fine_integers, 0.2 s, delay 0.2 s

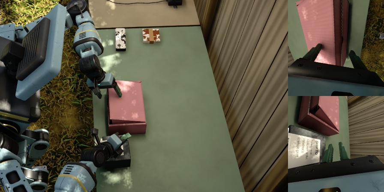R 547 -192 135, 65 60 -47, 46 18 87, 20. L 496 50 106, 38 -11 -92, -88 27 -39, 91. Base. Camera 439 -970 1541, 12 57 -81, 99 -12 6
54658,-19229,13518,11821,21410,13984,1955,49640,5036,10640,-17008,23031,-4668,9060,0,0,0

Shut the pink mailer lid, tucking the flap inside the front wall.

54674,-19226,13502,11827,21412,13978,1954,49186,5052,7277,-16616,22424,-5601,9019,0,1,1
